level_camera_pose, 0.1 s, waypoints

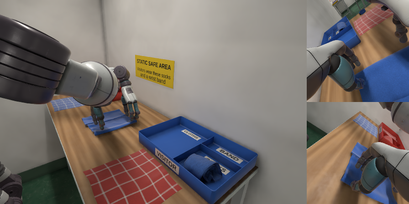R -281 425 778, 0 100 1, -59 0 81, 44, tips 21 26 153, 30 90 154, 6 90 154. L -133 421 873, 0 100 0, -59 0 81, 44, tips 21 -26 153, 30 -90 155, 6 -91 154. Base. Camera 477, 0 36 93, 100 -1 0
R430606444500600501441500581044t500500500i500500500m500500500 L467605468500600500441500581044t500500500i500500500m500500500 B500500500

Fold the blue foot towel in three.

R431606443500600500441500581044t500499500 L468605467499600500441499581045m500499500
